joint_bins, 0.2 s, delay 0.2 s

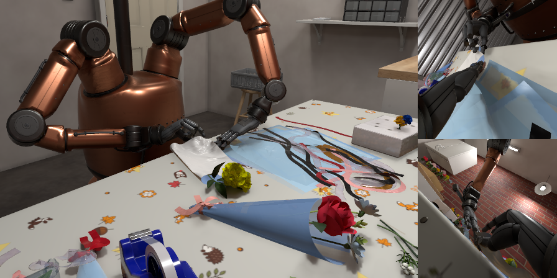R joints 85 108 32 128 -89 -43 -66, 370 -18 779, 78 45 -43, 37 22 90, 5, tips 13 27 104, 13 52 105, 6 37 62, -8 34 55. L joints -1 65 -10 89 40 49 -143, 451 58 732, -2 -9 -100, 31 95 -9, 25, tips 46 -87 62, 22 -120 82, 4 -129 85, -15 -121 82. Torso joints 71. Camera 1054 -745 1148, -62 70 -35, 74 67 1

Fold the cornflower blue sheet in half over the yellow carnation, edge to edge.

130 112 122 133 113 125 147 15 128 128 128 128 128 128 128 128 128 128 128 128 128 128 128 128 128 128 128 71 128 128 128 128 128 128 128 128 129 128 128 128 128
